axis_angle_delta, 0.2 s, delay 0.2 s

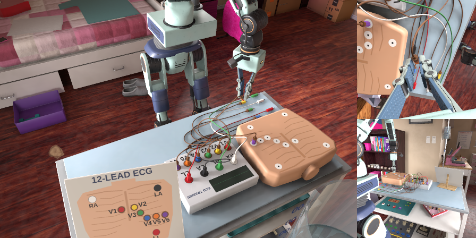R 509 42 194, 3 4 -100, -89 -46 -4, 13. Base. Camera 1157 -542 860, -65 31 -69, 43 90 0

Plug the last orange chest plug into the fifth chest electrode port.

position: 4.6 0.4 1.3; rotation: -0.82 -0.40 0.41 17.8; gripper: 0.0
base: 0.0 0.0 0.0
